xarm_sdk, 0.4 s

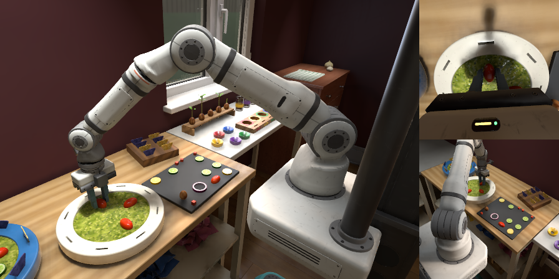R 559 398 855, -1 0 -100, 1 -100 0, 27. Base. Camera -101 689 1406, 56 -69 -45, -77 -64 3
arm.set_servo_cartesian([559.1, 397.7, 854.9, 179.9, 0.6, 0.8])
arm.set_gripper_position(211)
base.move(0.0, 0.0, 0.0)

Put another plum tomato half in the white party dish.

arm.set_servo_cartesian([559.2, 397.2, 852.5, 179.9, 0.6, 0.8])
arm.set_gripper_position(204)
base.move(0.1, 0.1, 0.0)
